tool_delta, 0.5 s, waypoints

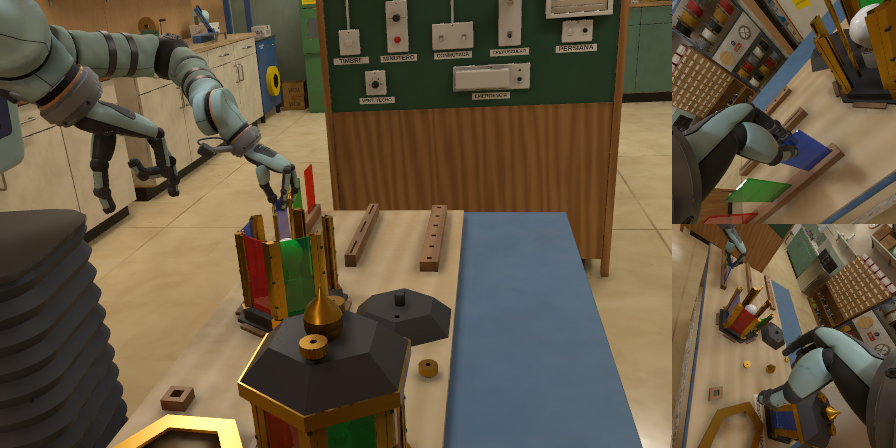R -230 202 673, 0 100 0, 82 0 57, 40, tips 13 3 104, 13 75 105, 5 37 62. L -130 372 1113, 5 100 -1, -97 5 22, 0, tips 13 -32 104, 19 -42 106, 4 -43 105. Base. Camera 491, -3 35 94, 100 8 0

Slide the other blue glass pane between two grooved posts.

R500500500500500500501t500500501i500500500m500500500 L500499468t501486495i498510496m500505498 B499500501
